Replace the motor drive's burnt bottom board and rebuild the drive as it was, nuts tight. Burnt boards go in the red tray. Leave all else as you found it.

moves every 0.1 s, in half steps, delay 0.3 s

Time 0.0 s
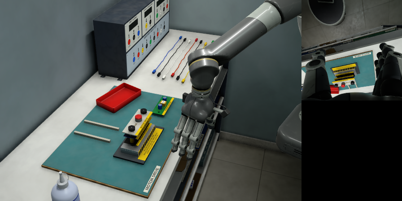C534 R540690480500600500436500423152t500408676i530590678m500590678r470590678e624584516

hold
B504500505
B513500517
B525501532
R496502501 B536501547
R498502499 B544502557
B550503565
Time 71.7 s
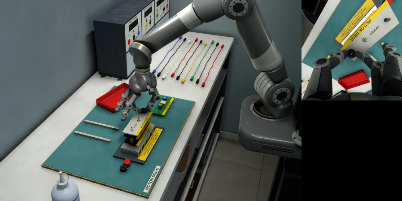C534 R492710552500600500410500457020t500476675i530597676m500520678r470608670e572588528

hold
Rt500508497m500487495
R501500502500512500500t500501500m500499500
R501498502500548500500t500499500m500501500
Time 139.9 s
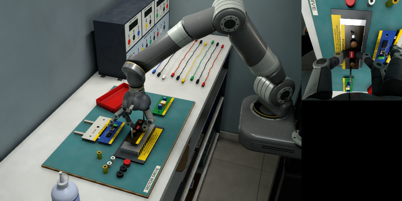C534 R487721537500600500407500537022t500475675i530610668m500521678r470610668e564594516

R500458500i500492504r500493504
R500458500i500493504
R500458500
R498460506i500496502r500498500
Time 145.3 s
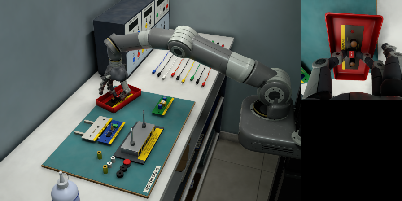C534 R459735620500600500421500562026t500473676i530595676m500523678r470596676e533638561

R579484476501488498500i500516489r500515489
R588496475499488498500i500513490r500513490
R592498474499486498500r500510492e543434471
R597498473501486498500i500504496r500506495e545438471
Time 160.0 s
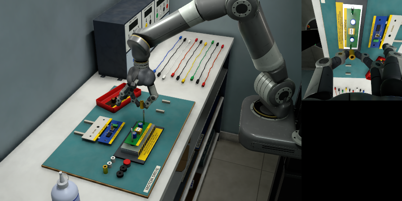C534 R492703551499600500407500536013t500481676i530597676m500518678r470595676e574587524

hold
hold
hold
R500506500
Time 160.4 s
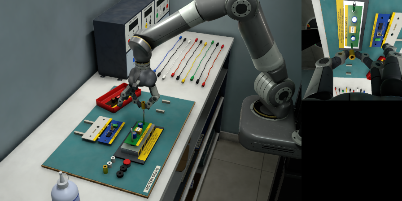C534 R492704552500600500407500536013t500481676i530597676m500518678r470595676e574587524

R502514501
R502514501
R500510500
R500506500
hold
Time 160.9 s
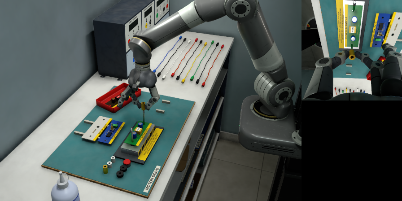C534 R493706552500600500407500536013t500481676i530597676m500518678r470595676e573587524

hold
hold
hold
R500514500
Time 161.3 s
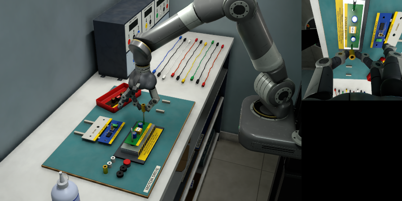C534 R493707552500600500407500536013t500481676i530597676m500518678r470595676e573587524

R500530500
R500542500
R500548500
R500548500
R502548501
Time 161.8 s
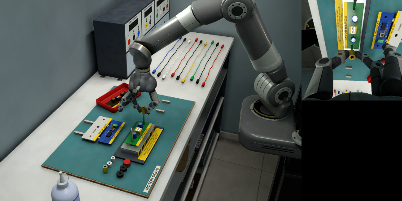C534 R493712552500600500407500536013t500481676i530597676m500518678r470595676e571588524

R502538501
R500526500
R500512500
hold
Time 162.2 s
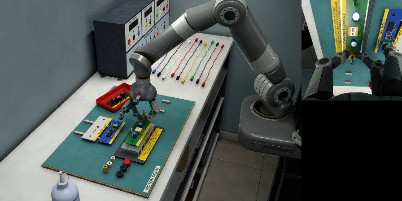C534 R493723552500600500407500536013t500481676i530597676m500518678r470595676e565592524

hold
hold
hold
Rt500503499m500494498
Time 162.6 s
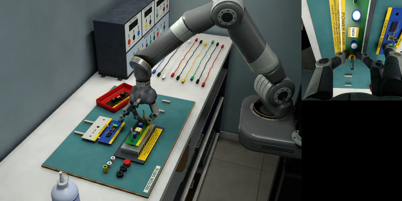C534 R493725552500600500407500536013t500481676i530597676m500518678r470595676e564593524

R500498500t500501500m500499500
R500496500t500498500m500501500
R500494500t500497500m500503500
R500476500t500496500m500503500
R500454500t500494500i500508496m500505500r500508496
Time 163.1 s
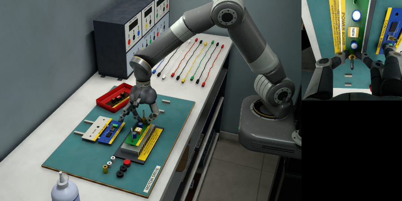C534 R493725552500600500407500536015t500481676i530597676m500519678r470595676e564593524

R500426500i500516491m500503500r500517491
R499412496i500520487m500502500r500522486
R487428478i500516488r500519487
R471454457i500510492
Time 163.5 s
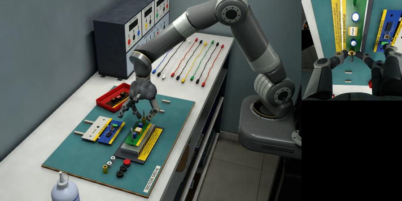C534 R492715552500600500407500536025t500475676i530605672m500523678r470603673e569589524

R459478439i500508493r500508494
R457492432i500508493
R452498425i500505496r500502498
R446500417i500503497r500503497e467526462
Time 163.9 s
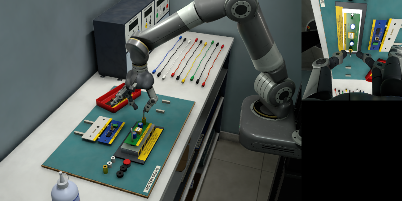C534 R487703543500600500407500536027t500474676i530618663m500524678r470622659e572588522

R444502412i500505496
R444500412r500504496
R445500414
R445500414
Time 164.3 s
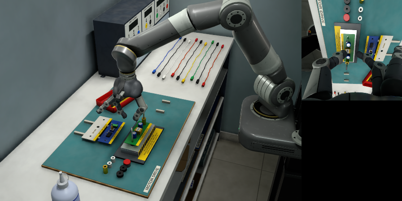C534 R477703528500600500407500536027t500474676i530621660m500524678r470622660e567592517

R445508414r500504496
R446518417
R455544431
R466570449
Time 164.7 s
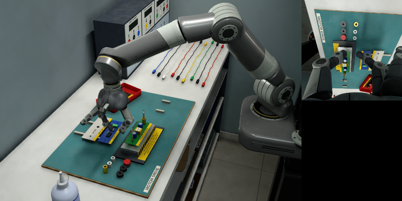C534 R465703508500600500407500536027t500474676i530624658m500524678r470622659e559600509

R479590469
R489592487
R496572499
R501546502e492516492
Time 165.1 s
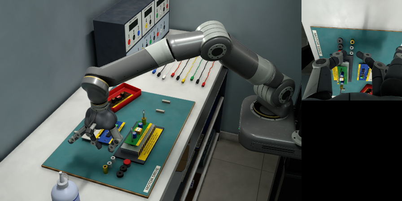C534 R456718493501600501407501536027t500474676i530624657m500524678r470622659e548614501

R503520503
R502504501
hold
R499500502
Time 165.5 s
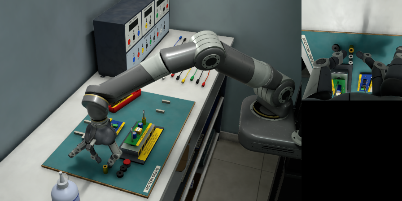C534 R455729493501600500407500536027t500474676i530624657m500524678r470622659e545619499

hold
hold
R499508502
R499520502
R500532500
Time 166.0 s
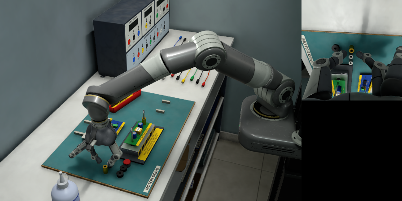C534 R455729493500600500407500536027t500474676i530624657m500524678r470622659e545619499

R500540500t500505500m500495500r500503497
R500534500
R500522500t500505500m500494500
R500512500t500505500m500494500
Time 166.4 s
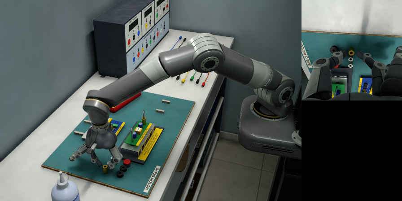C534 R455736493500600500407500536026t500474676i530624657m500523678r470622660e543622499

Rt500505500
Rt500502499m500496498r500503497
Rt500505498i500497503m500492497r500501499
Rt500507497i500493506m500488495r500496503
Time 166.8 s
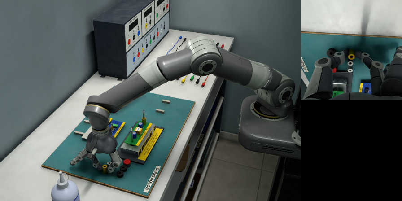C534 R455739493500600500407500536015t500479676i530624657m500517679r470621660e542623499

Ri500493506r500493505
R500496500t500508497i500492506m500488495r500493505
R500482500i500492506r500496503
R500464500i500492506r500499500
R502438501i500492505r500501499
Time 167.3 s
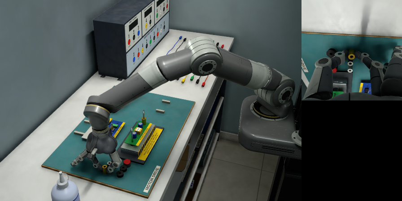C534 R455739493500600500407500536013t500480676i530618663m500516678r470612668e542623499

R502416501i500493505r500501499
R503402503
R506400510i500495503
R516404523i500501499
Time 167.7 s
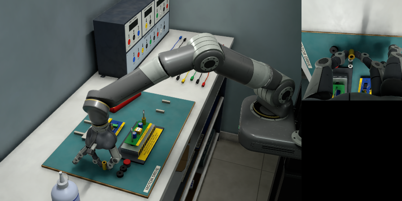C534 R455728493500600500407500536013t500480676i530608670m500516678r470604673e546617500

R531414538
R549440555i500499500
R562470569
R563490571i500495502
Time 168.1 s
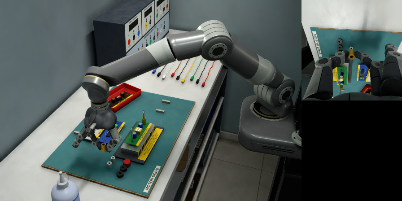C534 R457709495499600500407499536013t500480676i530604673m500516678r470603673e551609502

R558498568i500495502e540462519
R554504561i500495502
R548508553i500494503
R536514541
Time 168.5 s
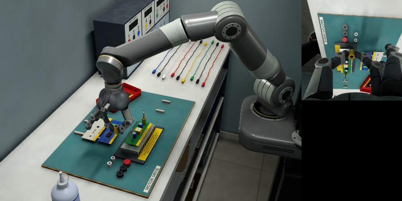C534 R469701509499600500407499536013t500480676i530602673m500516678r470603673e562597509

R524518527
R511514511
hold
hold
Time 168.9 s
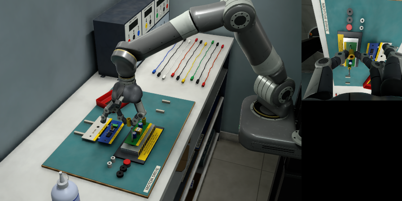C534 R480703522500600500407500536013t500480676i530596676m500516678r470603673e569591514

hold
hold
R499506502
R499514502
R499514502
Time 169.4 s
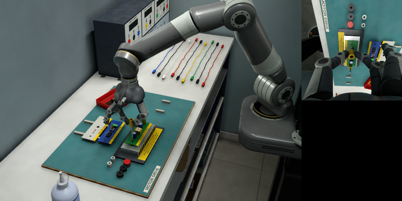C534 R481704522500600500407500536013t500480676i530595676m500516678r470603673e569591514

R500510500
hold
R500502500
R500500500
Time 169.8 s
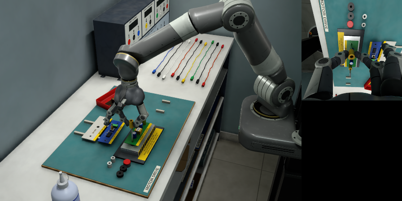C534 R481707523500600500407500536013t500480676i530595676m500516678r470603673e568592513

hold
hold
hold
R500514500
R500530500
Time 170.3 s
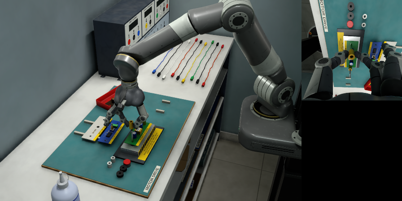C534 R481707523500600500407500536013t500480676i530595676m500516678r470603673e568592513

R502542501
R502548501
R500550500
R499548502
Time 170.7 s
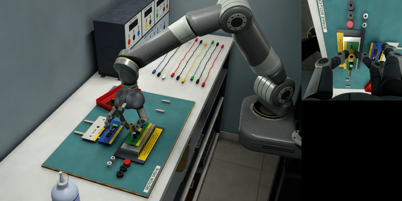C534 R481713523500600500407500536013t500480676i530595676m500516678r470603673e565594513

R500538500
R502526501
R502514501
hold
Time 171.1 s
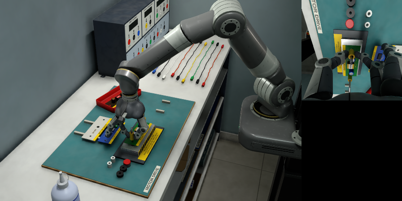C534 R481723523500600500407500536013t500480676i530595676m500516678r470603673e562597512

hold
hold
hold
R500498500t500504499m500494498r500502499
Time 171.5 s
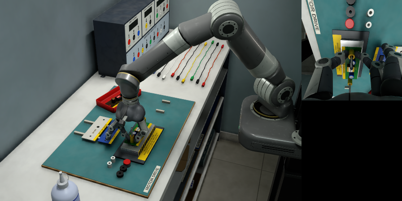C534 R481725523500600500407500536013t500480676i530595676m500516678r470603673e560598512

R500496500t500501500m500499500r500501500
Rt500498500m500501500
R499494502t500497500m500502500
R499476502t500496500m500503500r500499501
R500454500t500495500i500509496m500506500r500506496
R502428499i500517491r500513491
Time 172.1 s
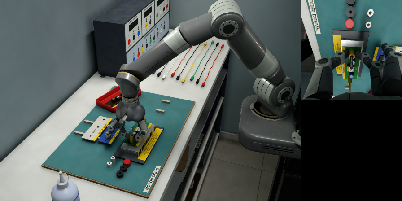C534 R481725523500600500407500536015t500479676i530595676m500518678r470603673e560598512

R499412504i500521487r500511492
R484426520t500499500i500518487r500511492
R468454541t500504500i500515488m500497500r500512490
R455478556t500504499i500508493m500495498r500508493
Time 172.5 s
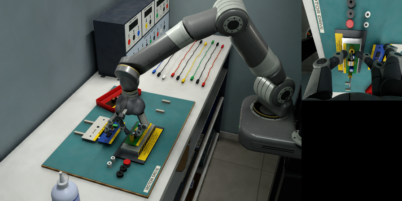C534 R481715523500600500407500536025t500475676i530603673m500523678r470608670e565594513

R451492563t500503500i500505496m500497500r500505495
R448500569t500503499i500501499m500496499r500503498
R444504574t500499500i500501499m500501500r500504496e446540522
R444524574t500503499i500499501m500496499r500503497
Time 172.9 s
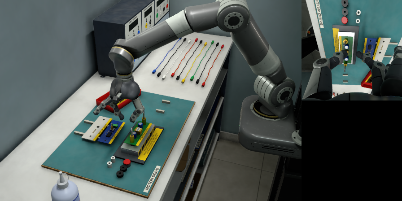C534 R473703532500600500407500536021t500476676i530623658m500521677r470621660e561595518

R451546565t500500501i500501499m500501501r500502498
R464570546
R480580526r500501499
R491566510m500501500
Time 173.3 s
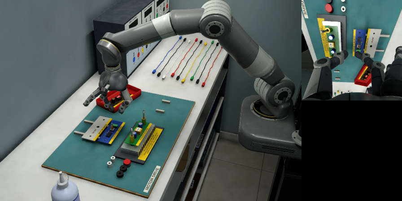C534 R461706548501600500407501536018t500478675i530624657m500519677r470623658e549606524

R498542501
R502520501
hold
R500500500
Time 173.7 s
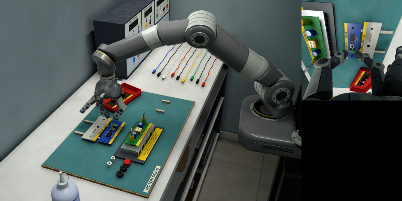C534 R457720553501600500407501536019t500477676i530624657m500520678r470624657e543612526

hold
hold
R498510499500496500500
R498522501500494500500
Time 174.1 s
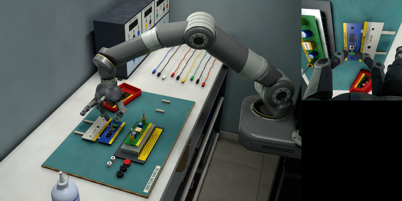C534 R457723553500600500407500536020t500477676i530625657m500520678r470624657e542613526

R498536501
R499542502t500505499m500496500
R502538501t500506499m500495500
R500526500500498500500t500506500m500495500
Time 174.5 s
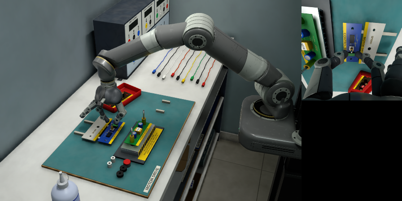C534 R456727553500600500406500534020t500477676i530625657m500520678r470624657e541615526

R500514500t500505500m500495500
Rt500505500m500495500
R500498500500502500500t500501500m500499500
Rt500503499i500499501m500495498r500499501
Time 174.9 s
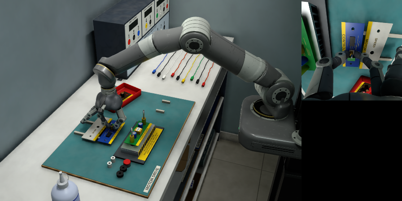C534 R456734553500600500406500533010t500483676i530625657m500516678r470624657e539617527

Rt500506497i500494505m500491495r500494505
Rt500508497i500493506m500488495r500493506
R502498501t500507497i500492506r500492506
R502482501t500507497i500492506m500488496r500492506
